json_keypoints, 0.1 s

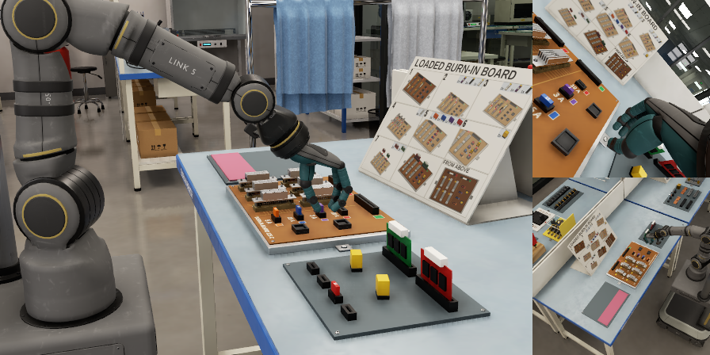R 465 -2 875, 6 0 -100, 100 -4 6, 13, tips 13 27 104, 18 52 105, 4 52 105. Base. Camera 143 -912 1185, 23 94 -26, 97 -25 -3
{"arm": {"points": [457.7, -2.6, 995.0, 448.6, -1.8, 874.2, 481.5, -3.0, 876.2], "thumb": [12.6, 26.5, 104.1], "index": [18.3, 52.1, 105.3], "middle": [3.6, 52.1, 104.8]}, "base": [0.0, 0.0, 0.000]}

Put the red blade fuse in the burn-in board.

{"arm": {"points": [437.9, -71.3, 994.9, 428.8, -70.8, 874.1, 461.8, -71.8, 876.1], "thumb": [12.7, 26.7, 104.1], "index": [18.2, 51.7, 105.3], "middle": [3.6, 52.1, 104.7]}, "base": [0.0, -0.2, 0.000]}
